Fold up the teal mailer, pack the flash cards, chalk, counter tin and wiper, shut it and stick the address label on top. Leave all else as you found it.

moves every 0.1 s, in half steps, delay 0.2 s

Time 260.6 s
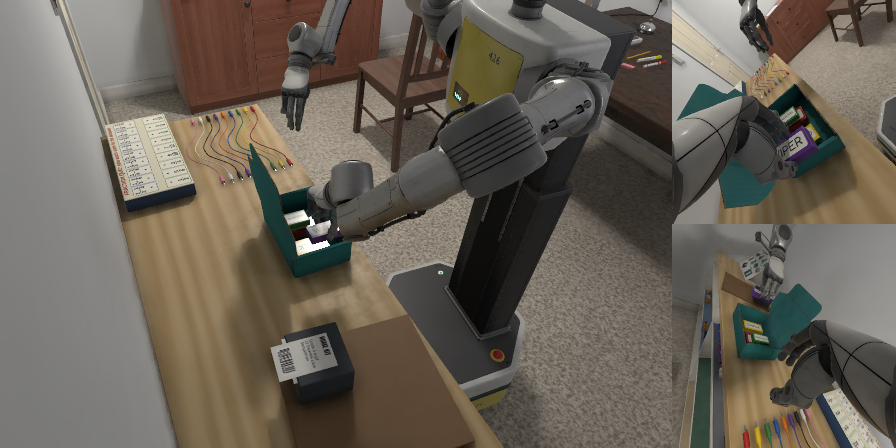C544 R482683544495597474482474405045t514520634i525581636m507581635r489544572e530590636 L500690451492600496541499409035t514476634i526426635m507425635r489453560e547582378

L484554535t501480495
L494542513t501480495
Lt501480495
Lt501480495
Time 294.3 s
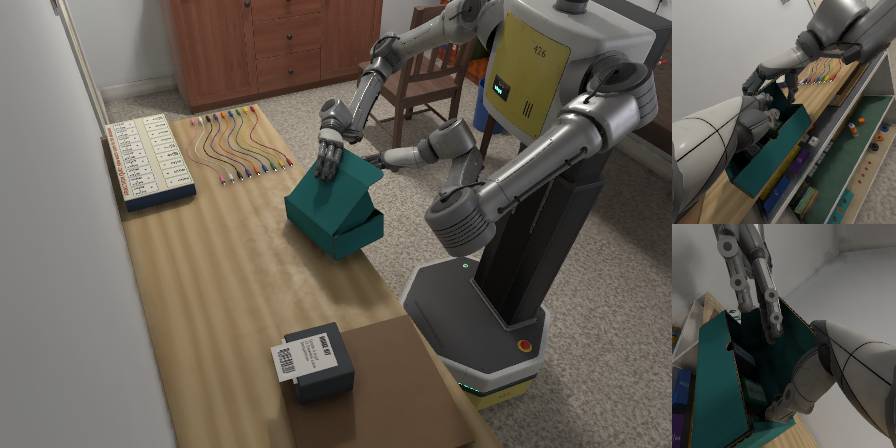C544 R502698499475566430510429430092t510497633i520608634m506602635r489597631e554667625 L541702499476597501597525496037t530396601i529345604m504341618r481342604e565651410

R510510492505498508500 L502512504498492499500
R511510490508498510500 L505514503498492499500m500501500r500499499
R509510489508498510500 L505514503498492499500
R510508487509498508500 L507516504497492501500m500501500r500501500
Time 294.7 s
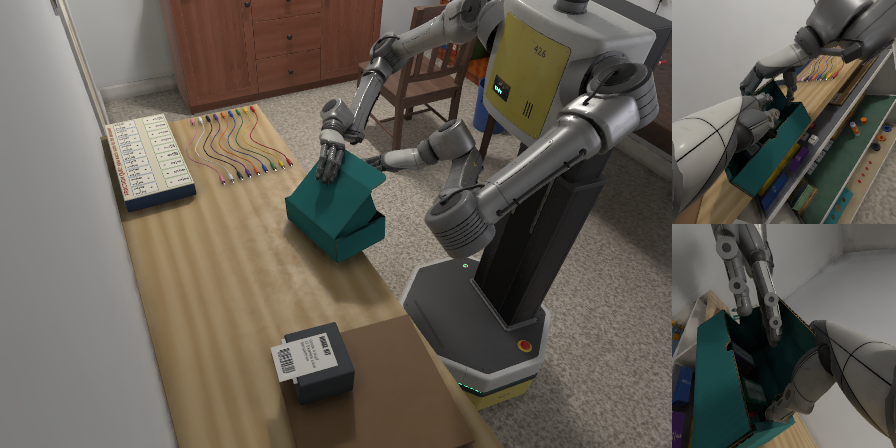C544 R503699498472568432513432427091t510497634i522608634m506602635r489597631e553666624 L541705500476597501597524501038t530396601i529345604m504338615r481342603e566655413

R510508487511498509500 L506516506497490501500m500494493r500500499
R509508489511498509500 L507516504500490500500r500500499e502516520
R507508492508500507500 L516516508500490500500r501500500
L532516510497486501500r500500501
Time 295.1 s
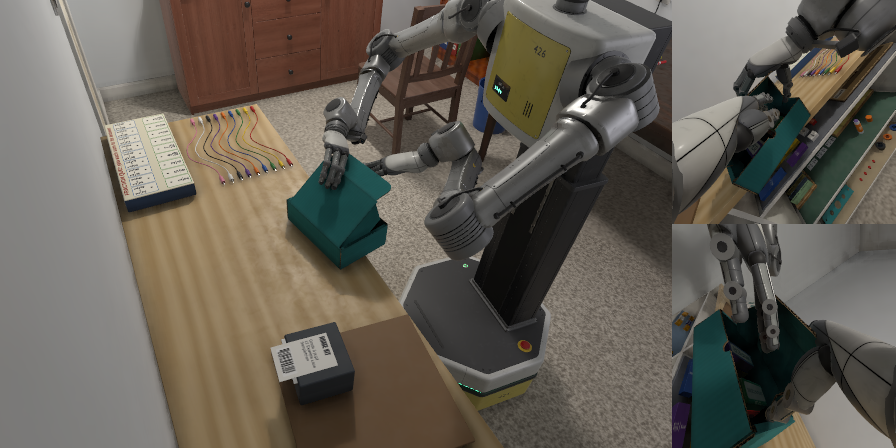C544 R505700496469571437517439423091t510497633i523607634m506602635r489597631e550664624 L542709501476597499597524507038t530396601i529345604m504338615r481343604e567660417

L545516515497484501500m500501500
R504502498 L551514517500486500500e547574538
L549520511500486500500m500501500r500501501e585600525
L546530502500488500500m500494493e597596517
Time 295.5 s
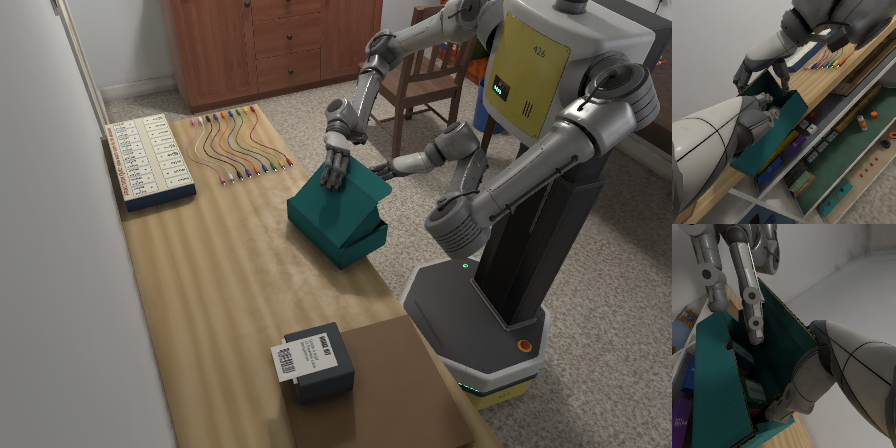C544 R505700496468571437517439422091t510497634i523607634m506602635r489597631e550664624 L550712505476597496595524517037t530396601i529345604m504340617r481343604e573671424

L537540492500492500500e590574503
L524550484e574550486
L509550477e547524477
L494540475m500501500
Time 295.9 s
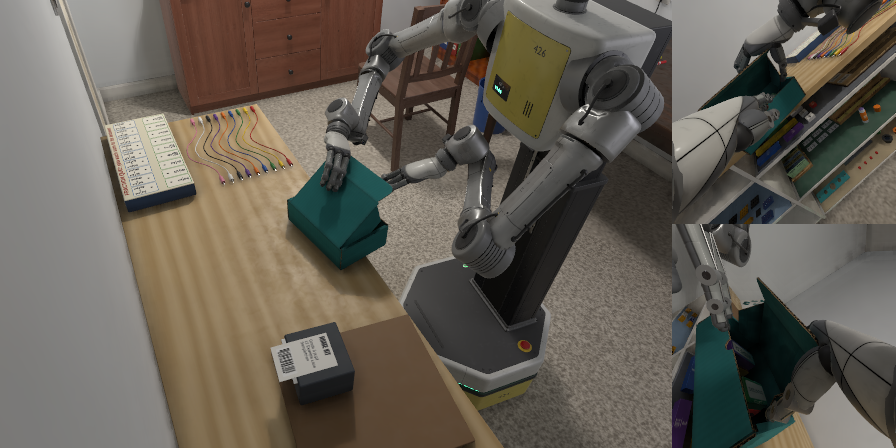C544 R505700496468571437517439422091t510497634i523607634m506602635r489597631e550664623 L557720504477597494594524523038t530396601i529345604m504337614r481344605e592687425

L488526481
Lm500496495
L499500497
hold
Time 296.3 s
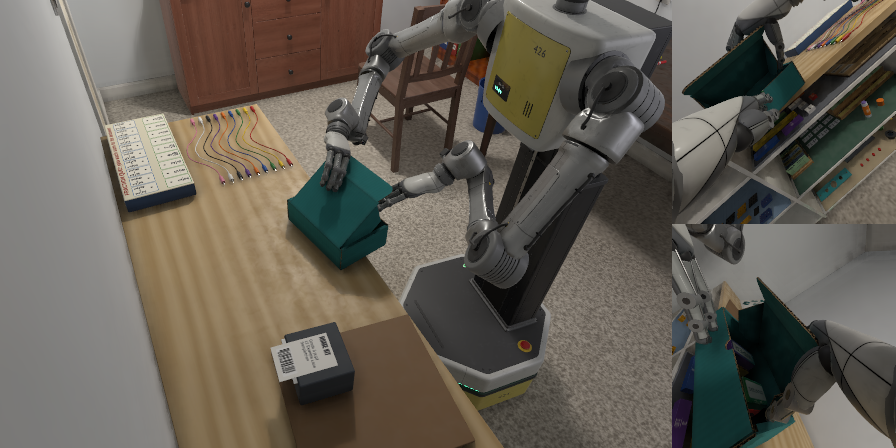C544 R505700496468571437517439422091t510497634i523607634m506602635r489597631e550664624 L556727500477597494594524523037t530396601i529345604m504340617r481344605e595688421

hold
L492502514500498500500m500501500
L481504528500494500500
L475504529500494500500m500496495
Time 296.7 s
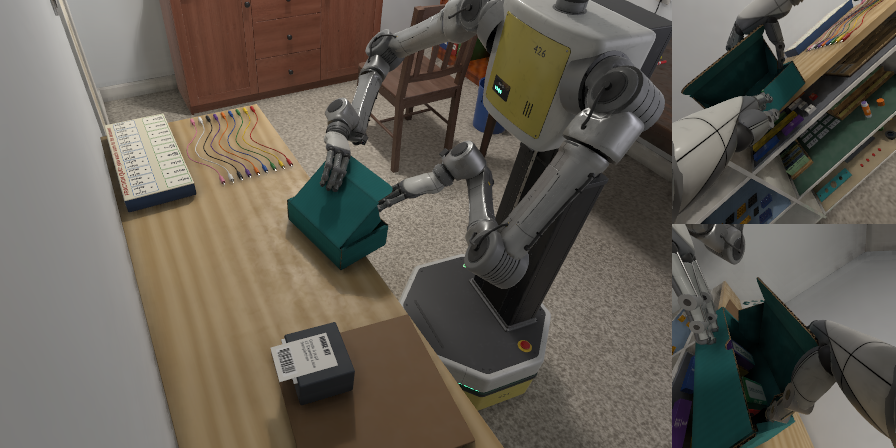C544 R505700496468571437517439422091t510497634i523607634m506602635r489597631e550664623 L555727501477597494594524524038t530396601i529345604m504338615r481344605e594688423

R501500498 L477502519
R496500495 L483500501e486490503
R489500491502502501500 L484498488499502502500
R484500488502506501500 L480498479500506500500
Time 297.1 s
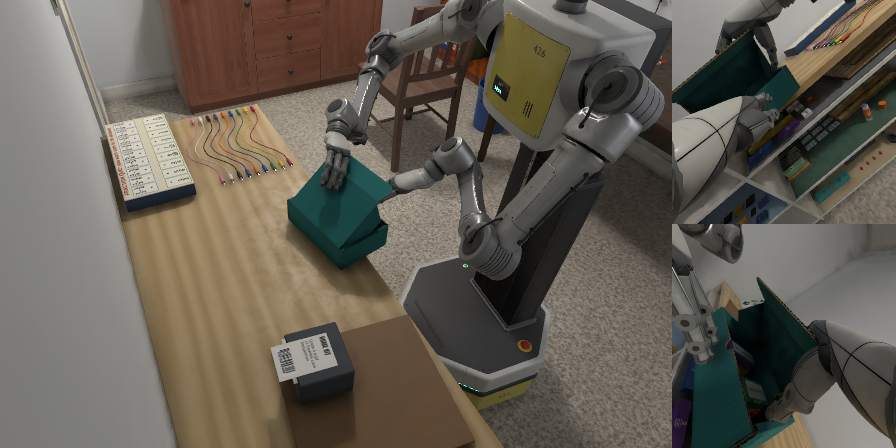C544 R505700495468571437517439422091t510497634i523607634m506602635r489597631e549664623 L550728505477597493593524526038t530396601i529345604m504337614r481344606e592688428

R478500487502508501500 L478498475502508501500m500501500
R473500486502508501500 L474498473502508501500r500498498
R472500485502508501500 L471498471500508500500m500496495r500497497
R472500485502508501500 L470498468500508500500r499497497e484472460
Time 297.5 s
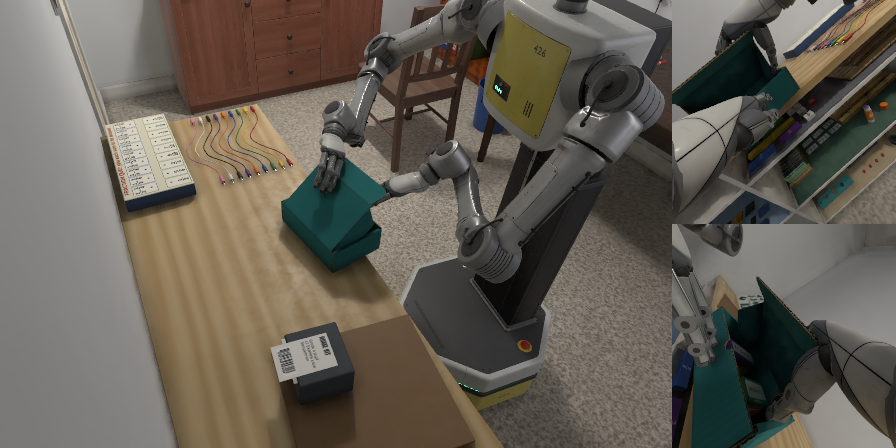C544 R500700493465571439513439422091t510498634i524607634m506602635r489597631e548666620 L545728501476597494594525522037t530396601i529345604m504340618r481345607e590685422

R472500485502508501500 L470498468500508500500r500497496e484470457
R472500485502508501500 L470498468500510500500e487470460
R472500485502508501500 L470498468500510500500r499497496e491470460
R472500485502510501500 L469498470503508499500m500501500r499497496e492470463
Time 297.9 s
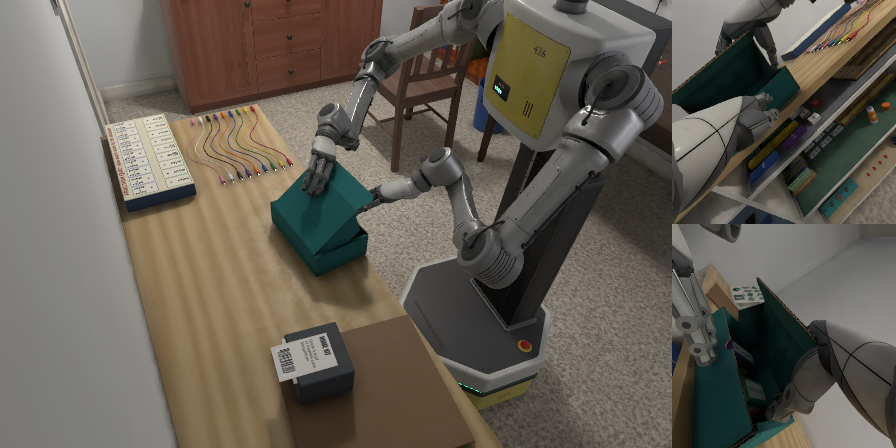C544 R493700490461571441509439421091t510498634i523607634m506602635r489597631e546668616 L538728495476597495596525516038t530396601i529345604m504337614r482345607e588680414

R472500485502508501500 L471498471503508499500r498496496
R477500488502506501500 L476496474500508500500m500496495
R485500491502506501500 L482496480r498497496
R494500494 L490496489r498499498
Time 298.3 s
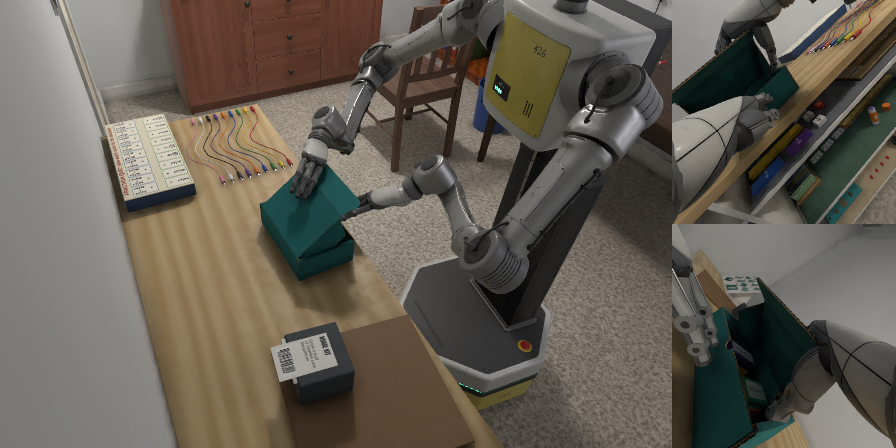C544 R486700487458571444504439421090t510498634i523607634m506602635r489597631e544670611 L532728489476597497597524510037t530396601i529345604m504340617r482344606e587674407

Lr499501500
R502500501 Lm500501500r498496494
Lm500496495r500498497
R502498501 Lr501500499
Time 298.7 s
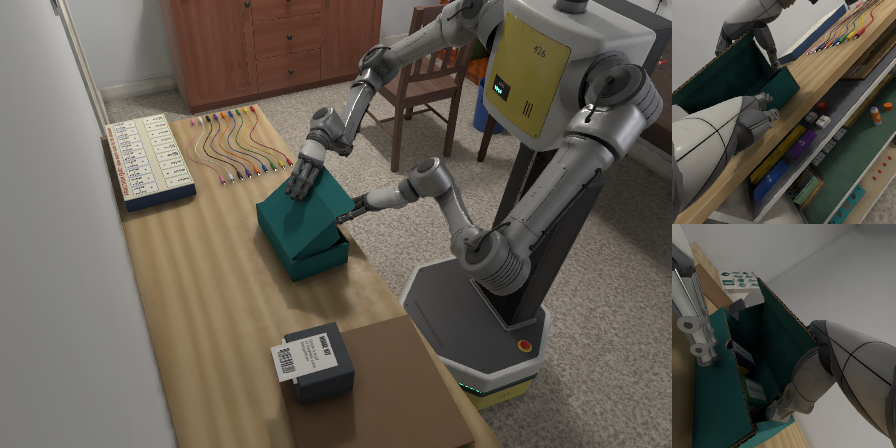C544 R485700486457571444503439420090t510498634i523607634m506602635r489597631e544671610 L531727488476597497597524509038t530396601i529345604m505338615r481347609e586673406

R501490505501496498500 Lm500495493r500497495
R503482511499492497500 L503498499500502500500r500496495
R507482516497486498500 Lm500496494
R510486515493482496500 Lm500495493r500497496
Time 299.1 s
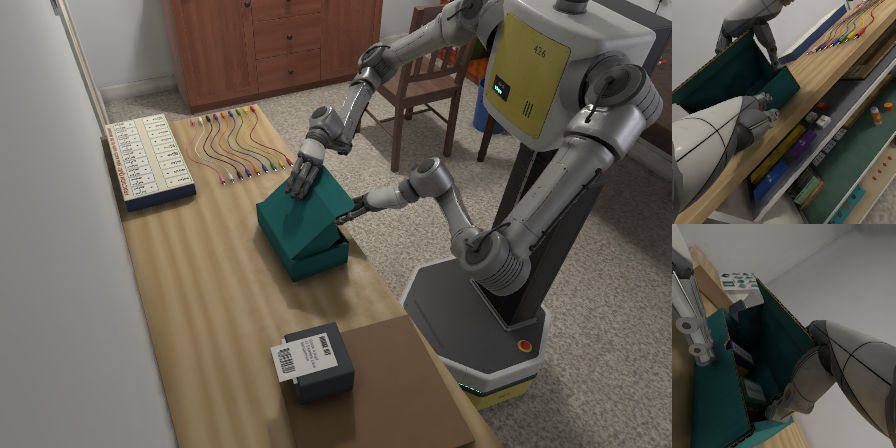C544 R485699487458571444504439421091t510497634i524606635m506602635r489597631e544670611 L531727488476597497597524509038t530396601i529345604m505338615r481347610e586673406

R510490515491480495500 Lm500495492
R511494516491478495500 Lm500495492
R512496514492476493500 Lm500495491
R513498513492478493500 Lm500494490
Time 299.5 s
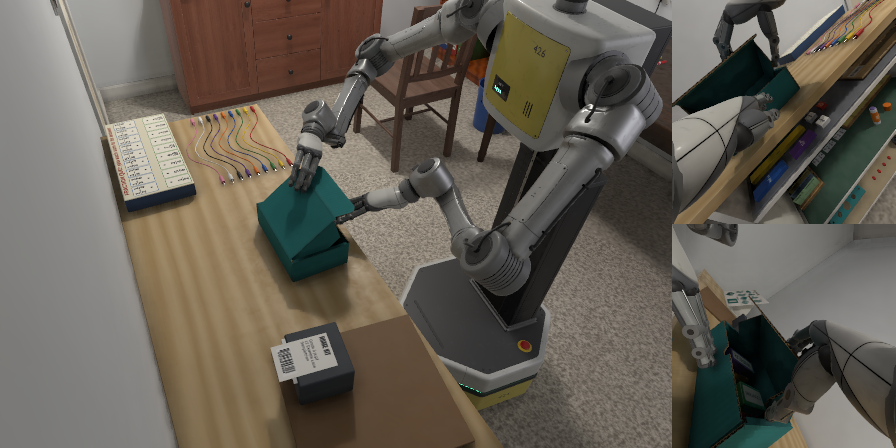C544 R487697490470569434513434426090t510497634i524604635m506602635r489597631e541663615 L531727488476597497597524509038t530396601i529345604m505338615r481347609e586673406

R512500512494480494500
R510504511493482496500 L504496500m499495492
R509510505497488498500 L528484512m499493490e499504506
R509514501 L548470524m499497497e501512514
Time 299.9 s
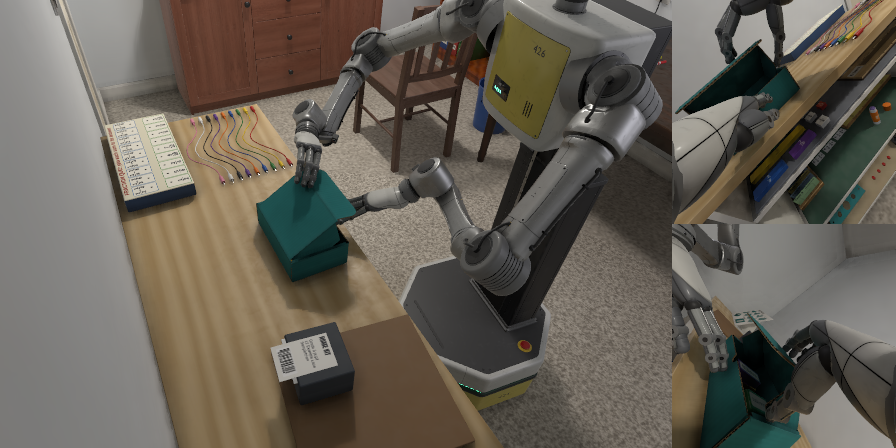C544 R489697493483566427521430432090t510497634i524604635m506602635r489597631e538660615 L531727488476597497597524509040t530396601i529345604m505335608r481347610e586673406

R507514500 L546450528m500498499e495508520
R507512497 L532432524m500500502e483500520
R505510496499500497500 L515418518m500501503e473488518
L501410514m500503505e466482517
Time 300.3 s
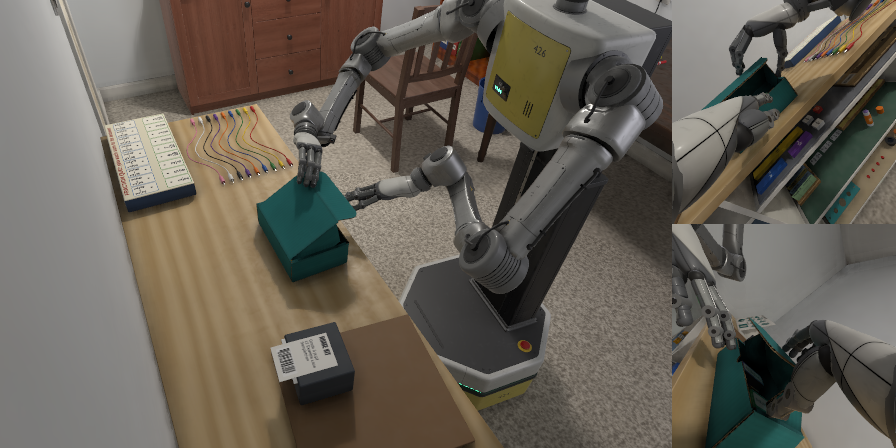C544 R490698494484566426523430432085t511502634i524605635m506602635r489597631e537659615 L539719493475597498596525509042t530396601i529345604m505330603r481347610e586675408

L497406512m500504506e463476520
L494410510e462474521
L478430501500498500500e468472511
L463456492e476472497
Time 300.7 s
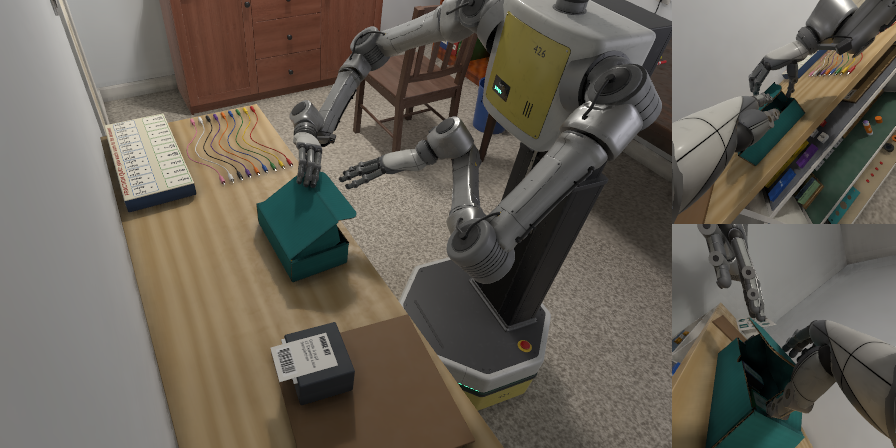C544 R490698494485566427523430432085t511502634i524605635m506602635r489597631e537659614 L539698496476597498597524509040t530396601i529345604m505334609r481347610e578670412

L454482484e488474486
L453498481e495478481
L471504487
hold
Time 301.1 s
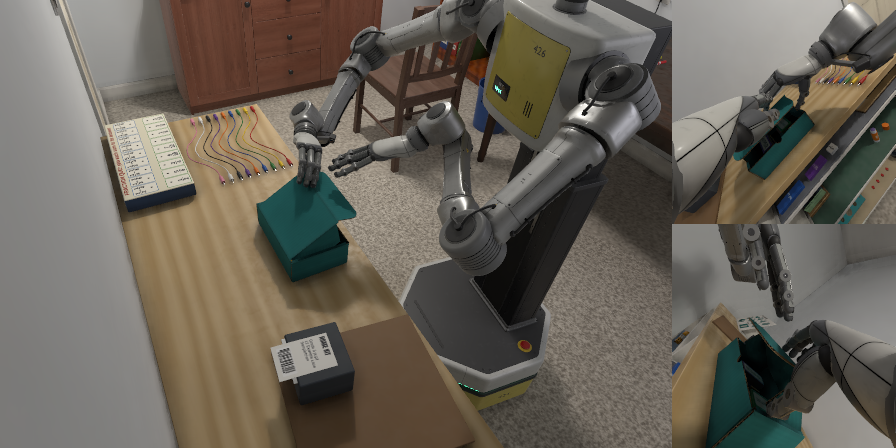C544 R490698494485566427523430432085t511502634i524605635m506602635r489597631e537659614 L530693494476597497597524510040t530396601i529345604m505334610r481347610e575665411

L501498498
hold
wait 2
L511518509500502500500
L518538516
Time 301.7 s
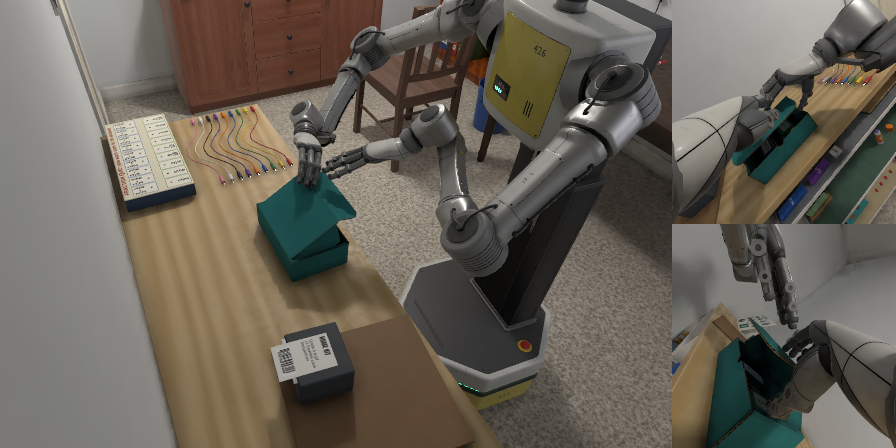C544 R490698494485566427523430432085t511502634i524605635m506602635r489597631e537659614 L528693493476597498597524510040t530396601i529345604m505334610r481347610e575664410

L515544518
L505538515e504514512
L497532512
L489528510
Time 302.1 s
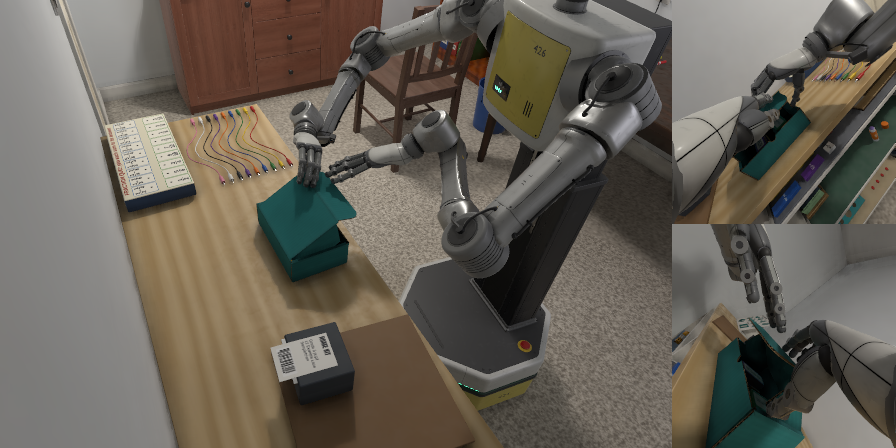C544 R490698494485566427523430432085t511502634i524605635m506602635r489597631e537659614 L530700496476597497597524509040t530396601i529345604m505334610r481347610e577668412

L485526502
L481524496r500497495
L477522491r500496495
L475518487r500496494
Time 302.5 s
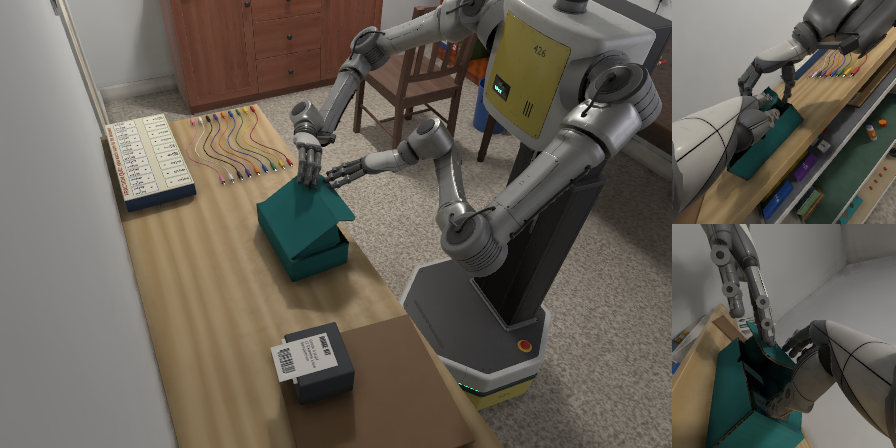C544 R490698494485566427523430432085t511502634i524604635m506602635r489597631e537659614 L528707498476597497597524509040t530396601i529345604m505334610r481347609e577670414

L474514485r499496494e497488486
L474510485r500500499
L483506490
Lr500500499
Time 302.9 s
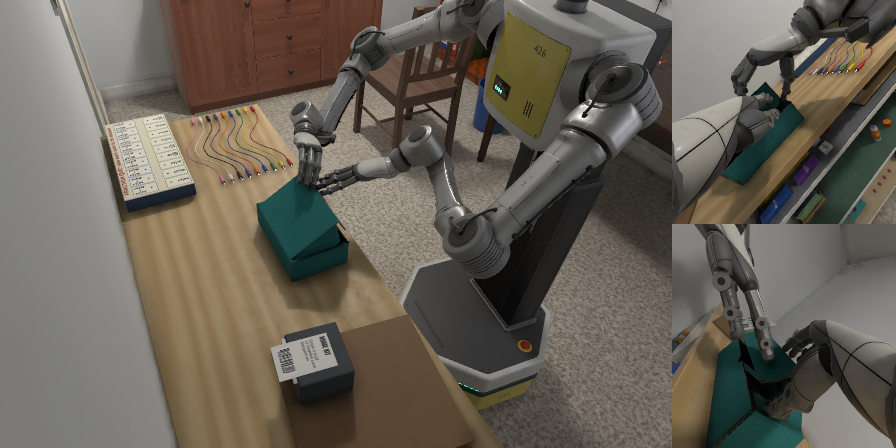C544 R490698494485566427523430432085t511502634i524604635m506602635r489597631e537659614 L522711496475597497596525509039t530396601i529345604m505335611r481345608e577669412

Lr499496495
hold
R504510493500502496500
R503510490512500491500 L501506498m499499498
R502512485524498487500 L504514500r500496495
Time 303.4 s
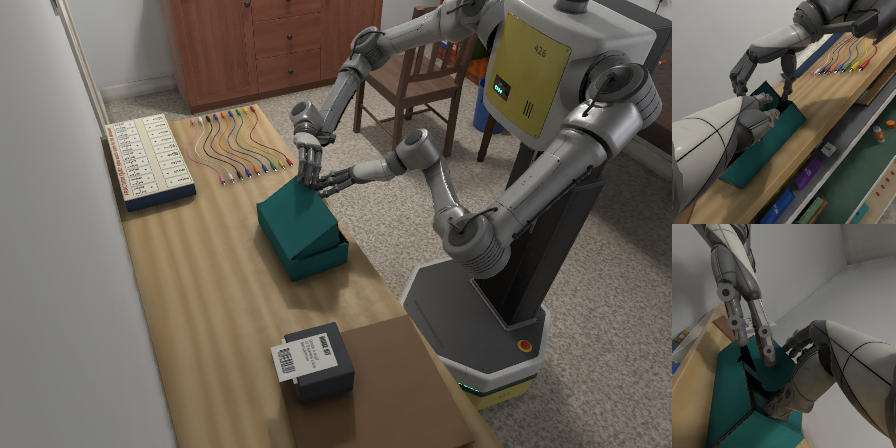C544 R490698494485566427523430432085t511502634i524604635m506602635r489597631e537659614 L521711495475597497596526509039t530396601i529345604m505335611r481347610e577669412

R499514483531498488500 L505516499m499498498
R500514484532496489500 L505514499m499500500
R500512488534492490500 L504512500m499500500
R500510488534490490500 L508510502m499500500
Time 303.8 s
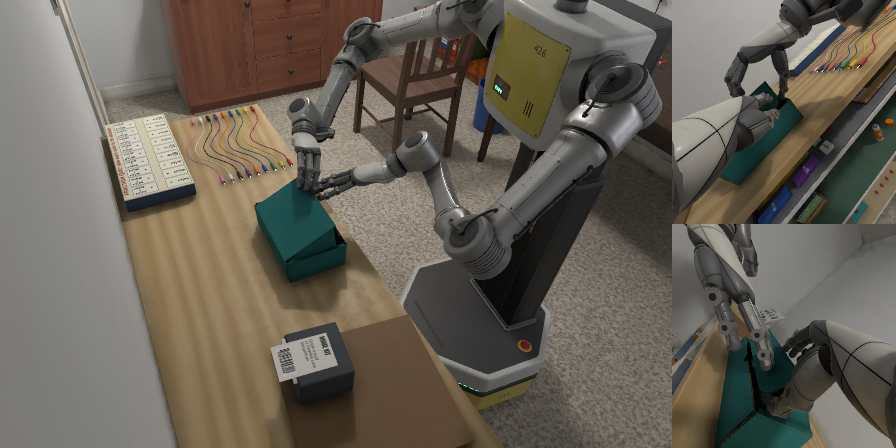C544 R490700492491579439520442421081t511506635i524603635m506602635r489597631e527646611 L522714495475597497596525509040t530396601i529345604m505334610r481347609e579670412

R501512491535490493500t499495499i500496500m500497500r500497500 L524500498
R502512492534490497500t499493499i500501500m500501500r500507500 L545490492e511502486
R503510490535488500500 L557482487e513502482
R505508491537488501500 L556478485m501501501e515502479
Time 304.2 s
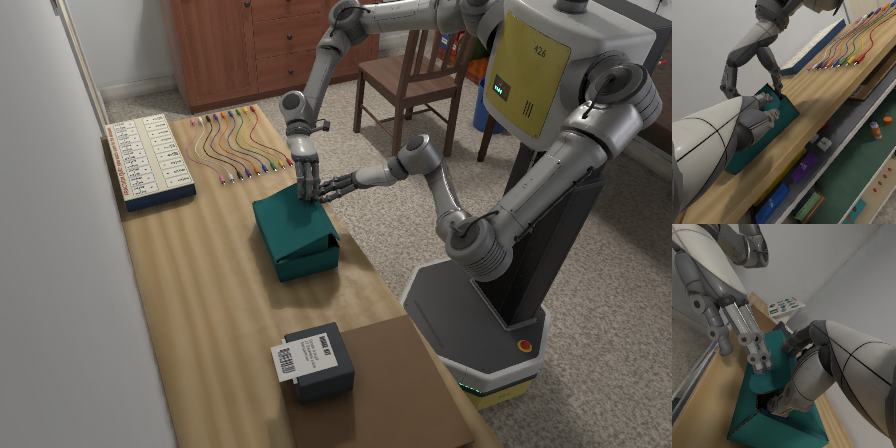C544 R491702490500591459524460412078t511507635i526601635m506601635r489596631e516629601 L525715495476597498597525509040t530396601i529345604m504334609r481347609e580671411

R504510493536488503500 L547474472
R506510494535488505500t499496500i500494501m501495501r500489500 L537470462
R509510496536488506500e473440421 L534468455
R509516496538486507500 L531468456
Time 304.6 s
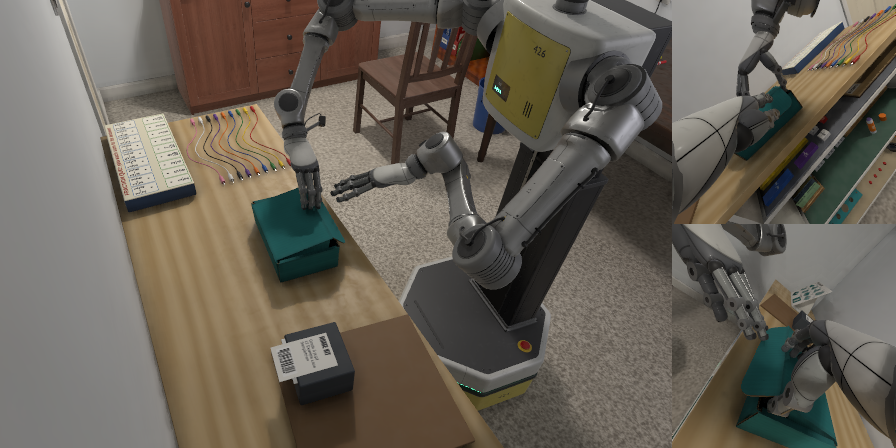C544 R492704489502598480532480407081t511507634i525604635m504603633r489604631e509616589 L536710491475597498597525509040t530396601i529345604m505335610r481347609e585671405

R508522498532490505500 L519480472
R510524499
L499500497
hold
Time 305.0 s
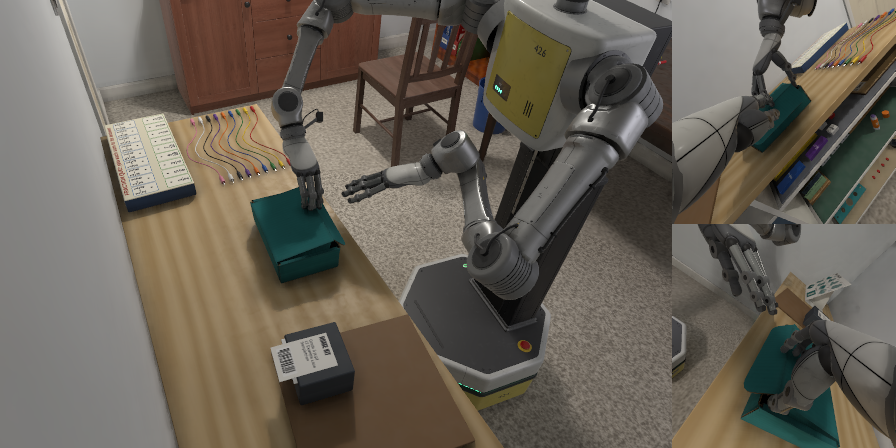C544 R492703489502599490536490407078t512510635i526601636m502607630r489593631e507611584 L541705484476597498597525509040t530396601i529345604m505335610r481347609e587670400

R511522497523494504500
R510516499512498503500
R506508501501504503500
R503500502492508502500
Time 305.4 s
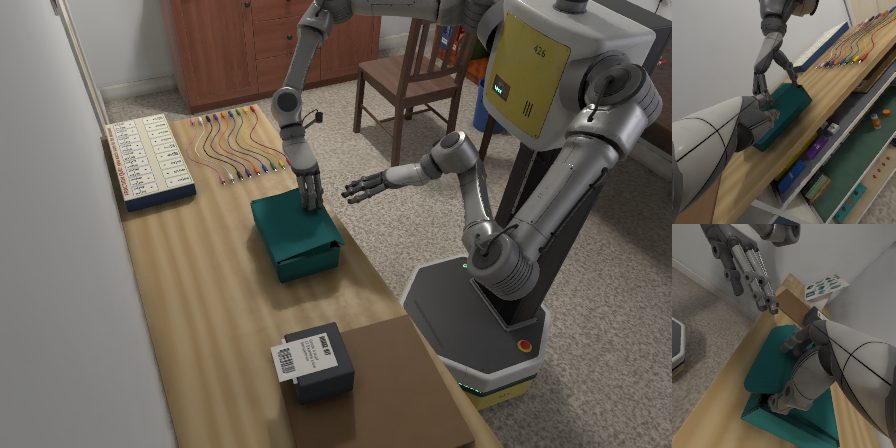C544 R491703489502599487536488407077t512510635i526600636m502607631r489593631e508614587 L541705484476597498597524509040t530396601i529345604m505335610r481347609e588670400

R503492502486508501500 L502494504500502500500
R499486506478510501500t499496499i499505499m501503500r500511500 L500480512500504500500e482488506
R499486509473510502500t499496499i499506499m500506500 L497466521500506500500e471484513
R498486511470510503500m500506500r500509500 L495458527500506500500e468484518
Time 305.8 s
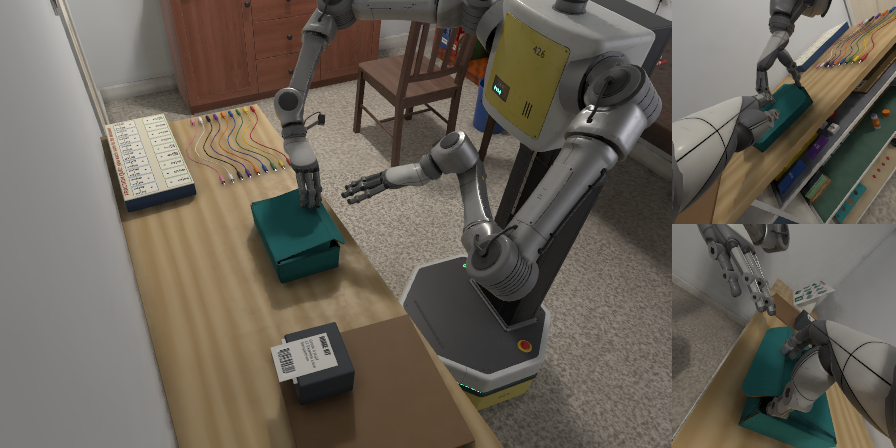C544 R491702490502597474529475408080t511502635i525598636m506599635r489593631e512622596 L541704484476597498597524508040t530396601i529345604m505335610r481347609e586669400

R497486510468512502500i500502500m500504500 L493456526500506500500e470484519
R493486508466514505500 L496456526500506500500e471482520
R491486507467514508500 L496460523499506502500e473484518
R489484503469514509500m500499500 L498474515
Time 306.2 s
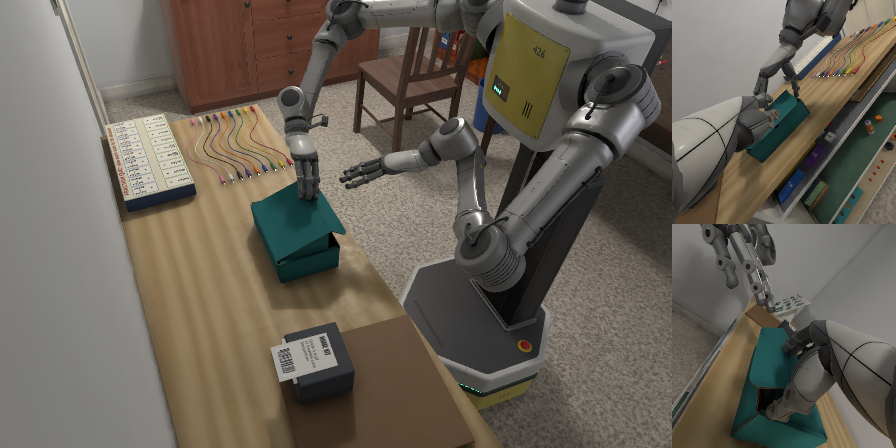C544 R491700491499590456523457413090t510499634i524604635m506606635r489604631e518632605 L539697489476597499597524504040t530396601i529345604m505335610r481347609e581666404

R487484502470516510500m500498500
R483488497471518513500
R481494496475520515500i500499500m500498500
R488498497485514510500
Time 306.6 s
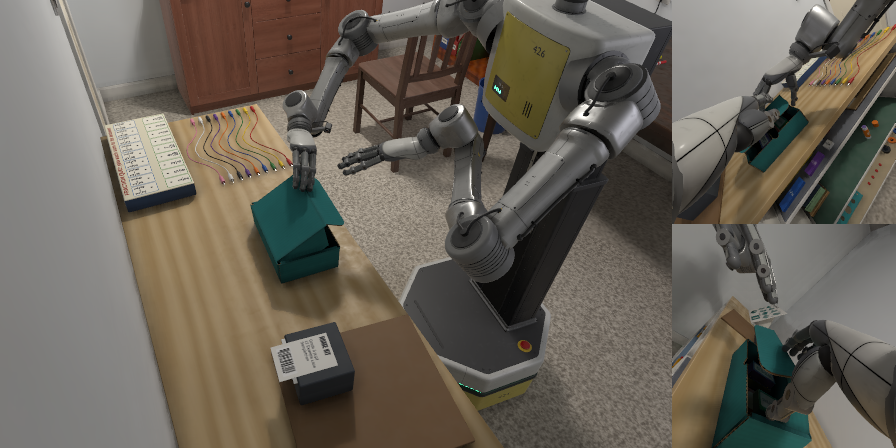C544 R488696491490577438518440422090t510499634i525604635m506605635r489604631e528648612 L538691493476597499597524501040t530396601i529345604m505335610r481347609e577664407

hold
hold
hold
R503498499499500502500
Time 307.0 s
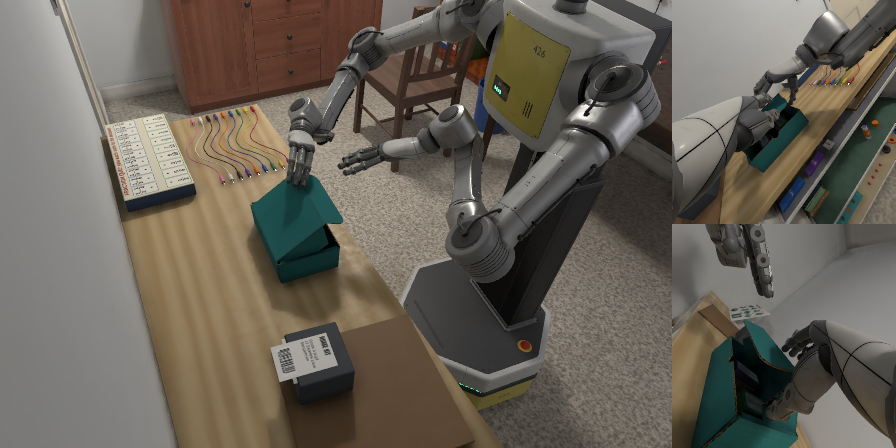C544 R484695491479569430515432428089t510499634i525603635m506604635r489604631e535659613 L538691493476597499597524501040t530396601i529345604m505335610r481347609e577664406

hold
hold
L504498500
hold
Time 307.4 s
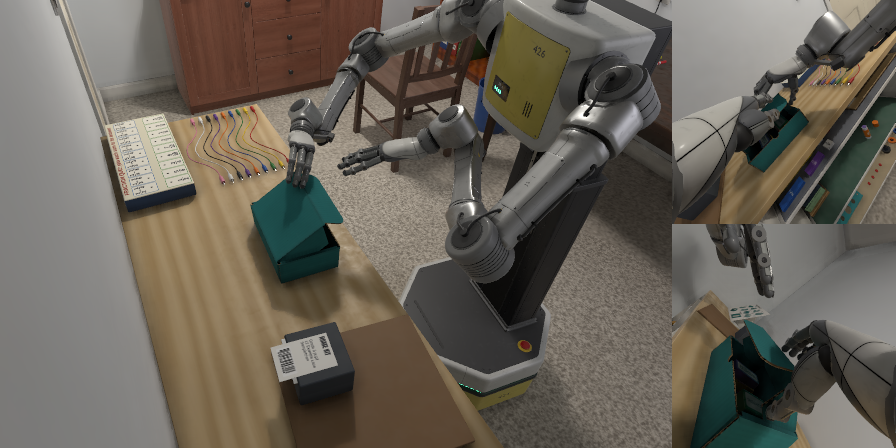C544 R484695491479568430516432429089t510499634i525603635m506604635r489604631e536659613 L538691493476597499597524501040t530396601i529345604m505335610r481347609e577664406

hold
hold
R494500494500504500500 L488508500
R488504493500508500500 L471518501
R488510493500508500500 L465524500
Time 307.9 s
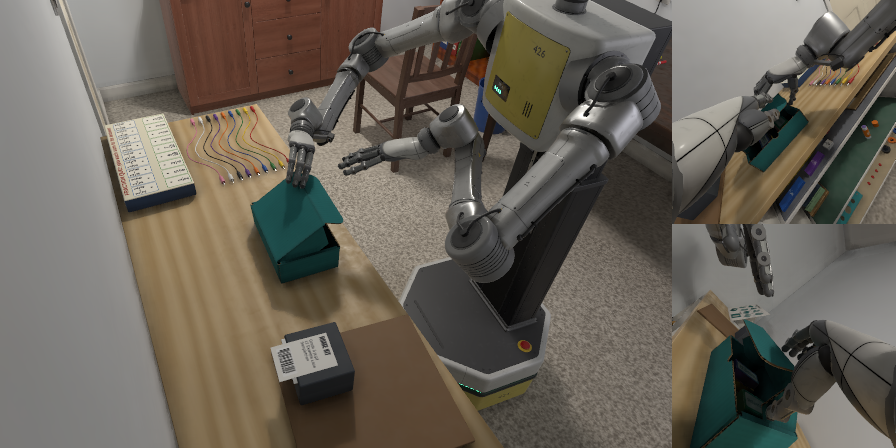C544 R484695491479568430516432429089t510499634i525603635m506604635r489604631e536659613 L538691493476597499597524501040t530396601i529345604m505335610r481347609e577665407

R491514495502506501500 L467524501
R499514495502504501500 L467522504e496494500
R504514498502502501500 L470520503e493492500
L481512500
